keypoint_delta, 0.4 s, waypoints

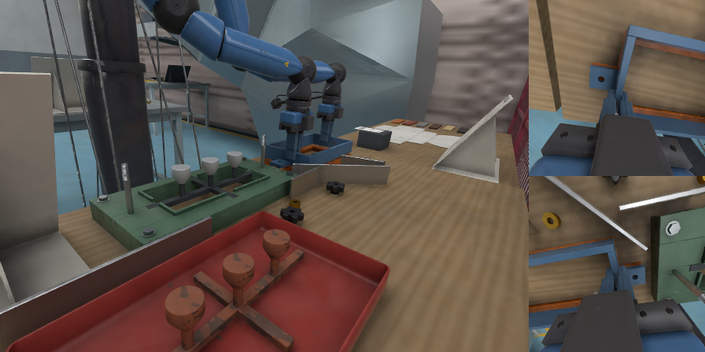R 94 218 752, -1 100 0, -64 -1 -77, 10. L 240 218 1002, -1 100 0, -64 -1 -77, 10. Base. Camera 279, 2 36 93, 100 -5 0

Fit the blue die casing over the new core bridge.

R475388471496500492508500507 L475386471509501508497501493 B500500500
